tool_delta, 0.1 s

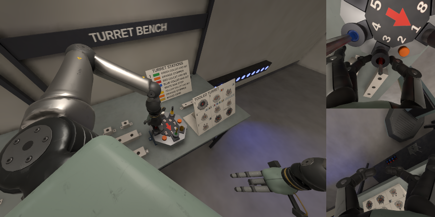R 393 550 49, -6 100 0, -100 -6 3, 18, tips 0 -19 129, 23 102 129, 0 17 131, -23 102 129. L -48 630 359, 0 100 -1, 74 0 -67, 35, tips 0 27 144, 23 -84 142, 0 -26 146, -23 -84 142. Base. Head 32 50. Camera 752, 0 77 64, 100 0 0

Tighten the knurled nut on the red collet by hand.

R500500500500500500499t500500500i500500500m500500500r500500500 L500501501500500499485t500481494i500504503m500529489r500503501 B500500500
